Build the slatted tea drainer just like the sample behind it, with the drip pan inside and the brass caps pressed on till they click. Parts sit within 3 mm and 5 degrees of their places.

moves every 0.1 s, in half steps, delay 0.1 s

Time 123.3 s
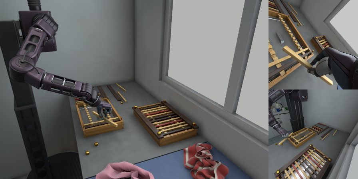C522 R460625459500600499570500571000t512529605i513547606m505537555r492534550l483532546e386552433

R489498532500458500500
R489498532500458500500
R488500531500460500500
R489498532500460500500
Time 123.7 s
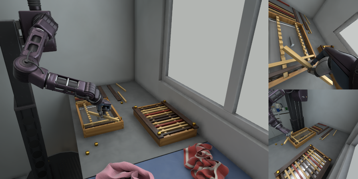C522 R457625465500600499548500588000t512529605i513547606m505537555r492534550l483532546e390553433

R488500531500460500500
R488500531500460500500
R488500531500460500500
R488498531501460502500
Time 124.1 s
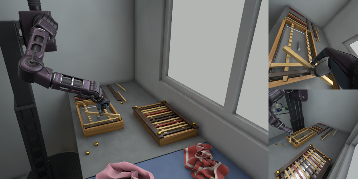C522 R455625471501600499521500598000t512529605i513547606m505537555r492534550l483532546e395553433

R488500531500460500500
R489504530500460500500
R489508530498462501500
R490510527498466501500
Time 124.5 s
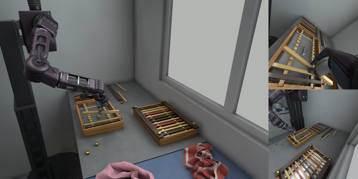C522 R453626476501600500494500600000t512529605i513547606m505537555r492534550l483532546e400553434

R488518525500468500500
R490528524500470500500
R493536517500478500500
R495536511500486500500
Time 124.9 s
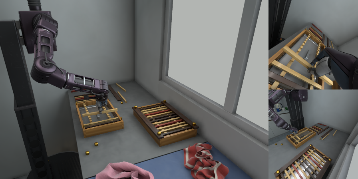C522 R451629481501600500471501596000t512529605i513547606m505537555r492534550l483532546e406556437

R497524507
hold
hold
hold
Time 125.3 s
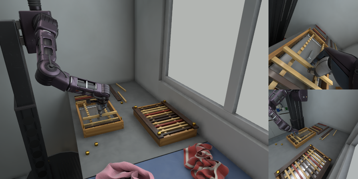C522 R450634483501600500465500594000t512529605i513547606m505537555r492534550l483532546e407559440

hold
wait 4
R502504499502500496500
R505510497504500492500
R503514498503500493500
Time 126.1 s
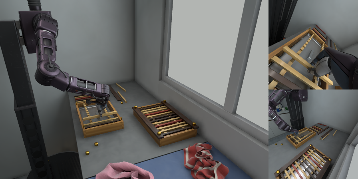C522 R450635482502600501466500594000t512529605i513547606m505537555r492534550l483532546e407559440

R500516500
R496514501
R496510501
R497506500498500504500
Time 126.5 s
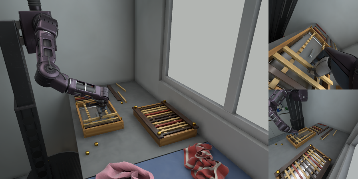C522 R451638482504600502466500594000t512529605i513547606m505537555r492534550l483532546e406561441

R500506503496500508500
R501508504
R500510507498500504500
R498510504
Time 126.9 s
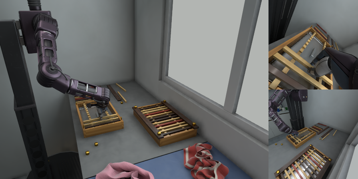C522 R450639482501600500466500594000t512529605i513547606m505537555r492534550l483532546e407562442

R500510500
R500508500
hold
hold
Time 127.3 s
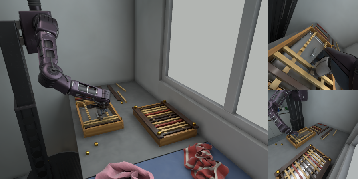C522 R450641482500600500466500594000t512529605i513548606m505537555r492534550l483532546e408563444

hold
Rt501507498i501493498l499500500
Rt500499500i500499500l500500501
Rt500498500i500502500l501500500
Rt500496500i500504500l501500500
Rt500492500i499511499m500500502r500500502l500500501
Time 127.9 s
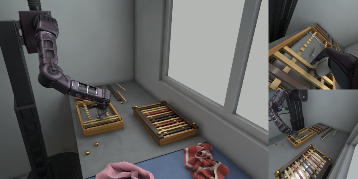C522 R450641482500600500466500594003t512527605i513549607m505537555r492534550l483532546e408563444

Rt501492499i499509498m500501503r500500503
Ri499505499m500500504l499501503
Rt501493500i500500499m500500503r499500503
Ri500498500m500501503r499500503l500501502
